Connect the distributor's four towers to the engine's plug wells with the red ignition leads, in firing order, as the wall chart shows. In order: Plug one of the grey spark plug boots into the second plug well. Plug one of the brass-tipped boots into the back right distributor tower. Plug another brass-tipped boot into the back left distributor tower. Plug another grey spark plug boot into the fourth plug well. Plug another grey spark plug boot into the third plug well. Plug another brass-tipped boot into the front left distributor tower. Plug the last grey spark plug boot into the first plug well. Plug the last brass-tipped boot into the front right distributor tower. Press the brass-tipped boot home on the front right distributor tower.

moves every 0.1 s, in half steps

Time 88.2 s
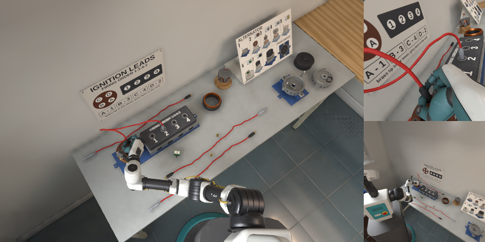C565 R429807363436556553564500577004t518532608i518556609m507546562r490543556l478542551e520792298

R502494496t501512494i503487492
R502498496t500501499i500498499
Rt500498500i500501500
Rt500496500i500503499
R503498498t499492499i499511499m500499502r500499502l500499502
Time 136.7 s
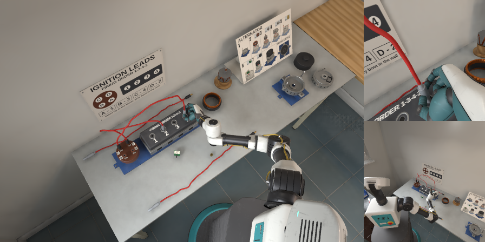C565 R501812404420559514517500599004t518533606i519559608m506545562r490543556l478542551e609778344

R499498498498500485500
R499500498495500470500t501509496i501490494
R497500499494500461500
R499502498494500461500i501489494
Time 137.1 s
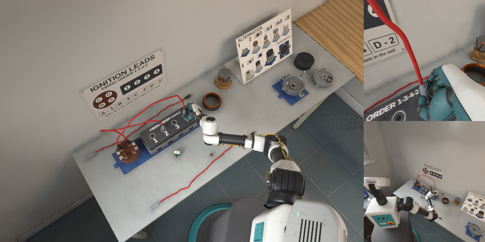C565 R501813405433573512517500599004t518533607i519559608m506545562r490543556l478542551e606779345

R501504497494500461500
R501506497493500462500t500510495i501488493
R501508497492502460500t500513494i502486492
R500510496493502462500t500515492i503485490
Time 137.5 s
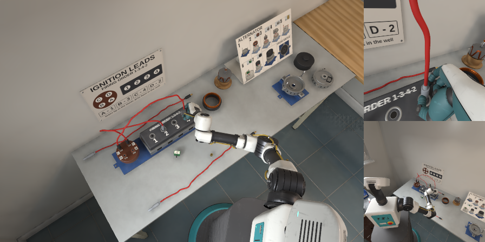C565 R502814404453588508517500599004t520532607i522558608m506545562r490543556l478542551e596781344

R501518494496500474500t500517491i503483489
R501526497t500519490i499483488
R503536498t501520489i501480487
R502536496499502498500
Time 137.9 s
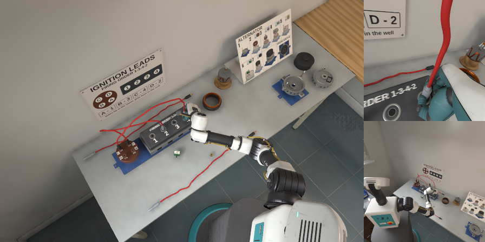C565 R502817404459591507516499599005t520532607i518559607m506545562r490543556l478542551e591784342

R502542496t501521488i504480489
R500540496
R504532495
hold
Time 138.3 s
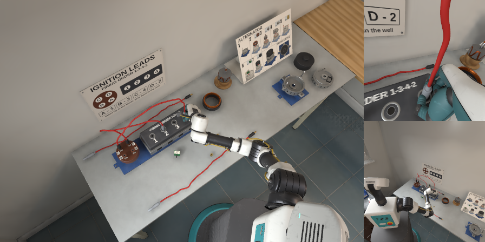C565 R502819404459591508516498599005t521532606i519559607m506545562r490543556l478542551e590785341

hold
hold
R501524494
R501516494
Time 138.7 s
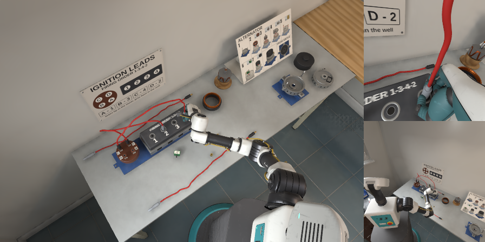C565 R502819404460591508516499599004t521532606i519559607m506545562r490543556l478542551e590785341

R501512494
R501506494
hold
hold
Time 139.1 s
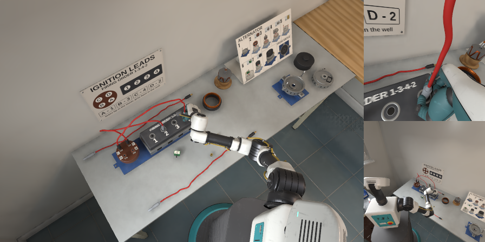C565 R502819404460591507517499599004t521532607i519559607m506545562r490543556l478542551e590784341

R501498497
R499490498497502502500
hold
R499490498498500501500
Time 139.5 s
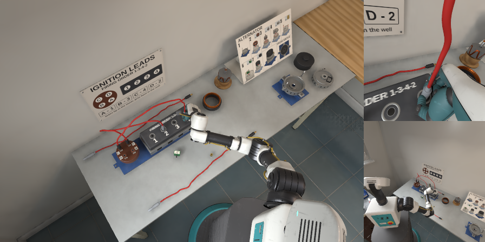C565 R502818404460591506517501598004t520532607i519559608m506545562r490543556l478542551e590784342

R499492498t500521486i504481486
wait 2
R499496498t500512494i502489494
R499500498t501500500i500499500
Rt500498500i500502500
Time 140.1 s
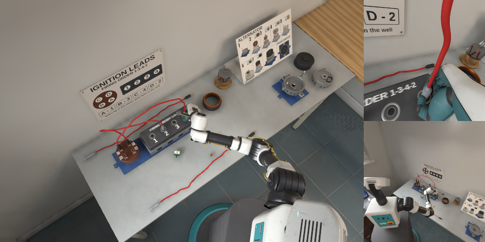C565 R502818404460591506517500599005t520532608i518559608m506545562r490543556l478542551e590784342

R502500499t500496500i500504500
R502498499t498490499i499512499m500499503r500499502l500499501
R506496498t497490499m500499507r500497503l501498505
R512490497t498495499m500498507r500499505l500499504
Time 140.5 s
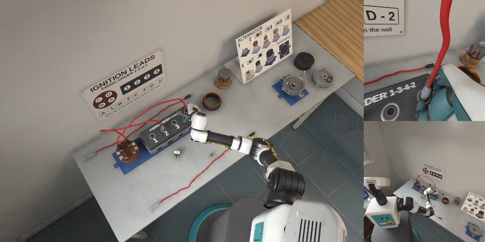C565 R502818405460591506517501599020t518522607i517570608m506544567r490541558l478540553e591784342

R520484494t499500500i500502500m500499507r500499503l501498504
R531478492m500500505r500501505l501499504
R535472492m500501504r500499505l501499504
R526480493t499501500i499499500r500499505
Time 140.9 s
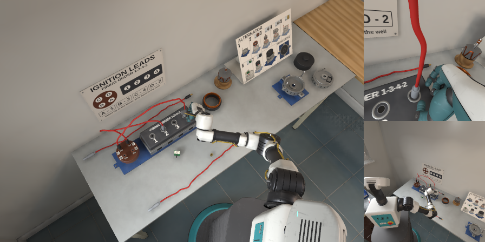C565 R508814404460591506517501599019t517523607i517571608m506543573r490541564l479539558e598779347

Rr500500502
Rr500500501l500500501
hold
hold
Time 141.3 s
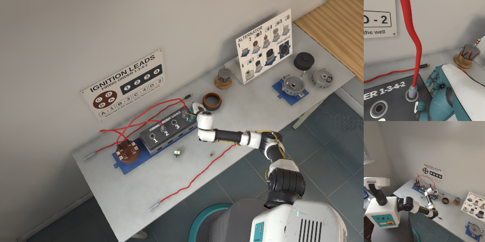C565 R509814403460591506517501599018t517524607i517570608m506544574r490540566l479539560e600777348

hold
R501468490498500501500
R503438479497500502500
R499416461495500503500
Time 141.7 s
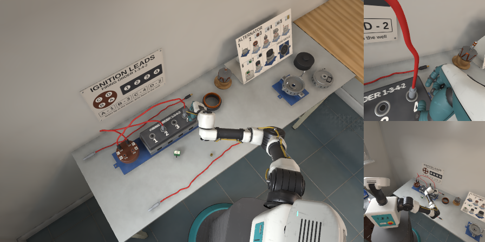C565 R509807401459591505517502598018t517524607i517570608m506544574r490540566l479539560e602773351

R494418442492498503500
R487420428492496503500
R487424419494496502500
R487428416494494502500
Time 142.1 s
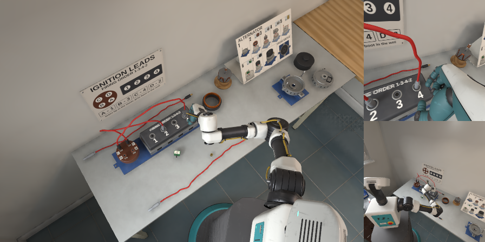C565 R507792387457590500515507599018t517524607i517570608m506544574r490540566l479539560e604764358

R489428415495494503500
R491426418497494507500
R492428420496494509500
R495432428496494509500
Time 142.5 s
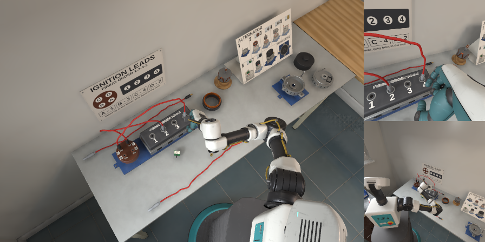C565 R506778372453588497511510599018t517524607i517570608m506544574r490540566l479539560e601764358

R497440438498494508500
R496460460
hold
hold
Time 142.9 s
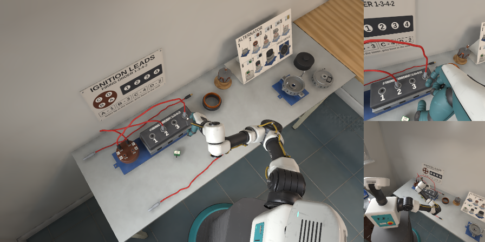C565 R506772366450587495509510599018t517524607i517570608m506544574r490540566l479539560e597767357

R495500496500500500500
R497498495
hold
hold
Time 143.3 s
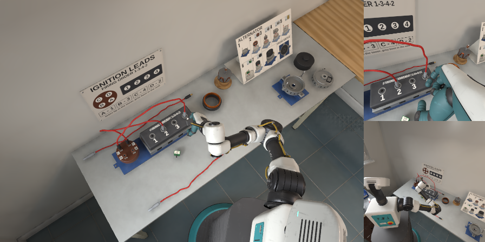C565 R506772366450587495509511599018t517524607i517570608m506544574r490540566l479539560e597767357

B502500503
B508499514
B516498529
B525497544
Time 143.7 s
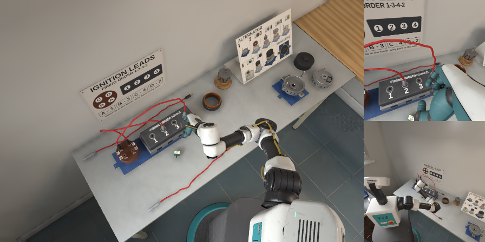C565 R497771363450586492503510599018t517524607i517570608m506544574r490540566l479539560e590767359

B533497557
B538497566
R489500493 B541497571
B542497575
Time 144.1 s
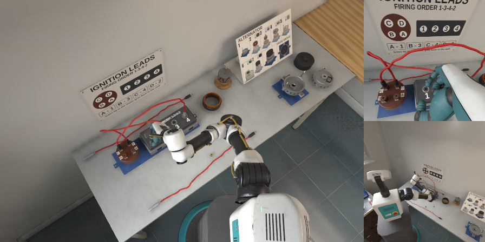C565 R459772350453587483484511598018t517524607i517570608m506544574r490540566l479539560e555767363

B542497574
B539497569
B533497559
B526497547
